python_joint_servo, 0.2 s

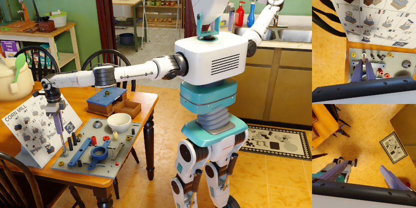R joints -9 128 32 100 -49 100 -152, 364 -355 1215, 0 0 -100, 0 -100 0, 128. L joints 39 101 -59 68 105 -75 27, 268 723 927, 0 1 -100, 86 -51 -1, 11. Torso joints 392. Base. Camera -1011 911 1732, 76 -43 -49, -51 -86 -3
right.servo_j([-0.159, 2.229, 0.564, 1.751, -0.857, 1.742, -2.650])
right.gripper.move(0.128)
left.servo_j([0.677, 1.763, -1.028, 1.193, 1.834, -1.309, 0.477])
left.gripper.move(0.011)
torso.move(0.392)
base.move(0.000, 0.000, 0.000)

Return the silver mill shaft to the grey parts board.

left.servo_j([0.672, 1.755, -1.042, 1.191, 1.837, -1.289, 0.476])
left.gripper.move(0.000)
